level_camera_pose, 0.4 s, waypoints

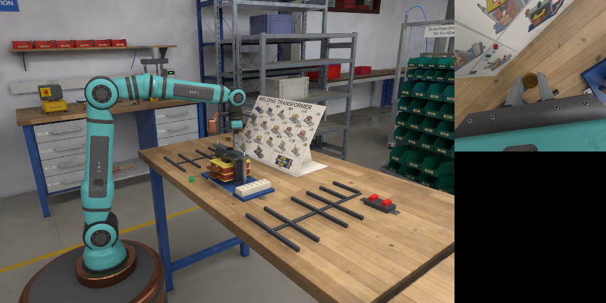R 28 431 1412, 0 100 0, 9 0 -100, 29. Base. Camera 495, -1 31 95, 100 3 0
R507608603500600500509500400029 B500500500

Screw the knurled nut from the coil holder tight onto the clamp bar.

R495584574500600500491500400019
